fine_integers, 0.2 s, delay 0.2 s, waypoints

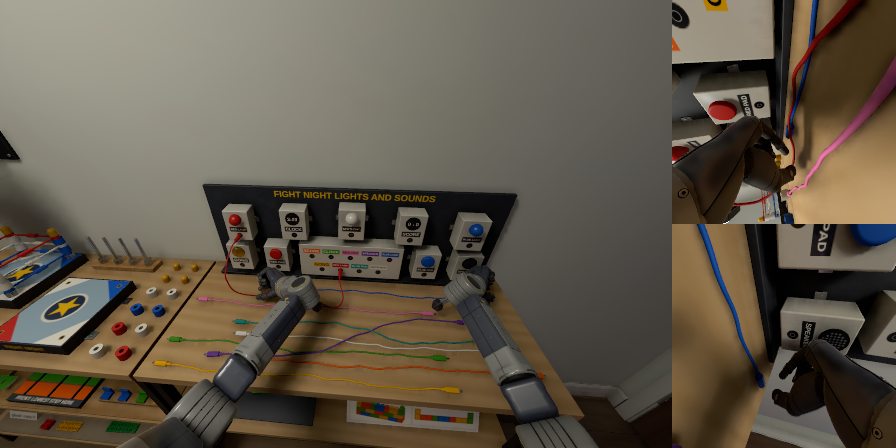R 678 -430 45, 4 -80 -59, 100 0 7, 8, tips 15 31 124, 16 63 125, 6 44 74, -10 40 66, -21 39 60. L 640 295 20, -6 80 -59, -99 -14 -8, 8, tips 15 -30 124, 15 -63 126, 6 -43 74, -10 -40 66, -21 -39 60. Base. Camera 124 7 627, 84 7 -54, 8 -100 0
67780,-43000,4453,16725,16089,-7671,765,1497,3066,12430,1557,6288,12527,621,4375,7406,-993,3967,6609,-2145,3889,5972,63968,29544,2003,-17996,15025,8285,794,1508,-3032,12409,1546,-6305,12562,617,-4347,7398,-982,-3998,6607,-2134,-3910,5972,0,0,0

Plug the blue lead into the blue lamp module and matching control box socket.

67784,-43010,4453,16629,16089,-7571,756,1470,3139,12457,1465,6347,12508,612,4381,7422,-1000,3963,6633,-2121,3889,5973,63979,29467,955,-17905,15108,8241,611,1501,-3246,12448,1540,-6014,12562,612,-4344,7404,-985,-3997,6612,-2112,-3912,5982,-46,-1,5
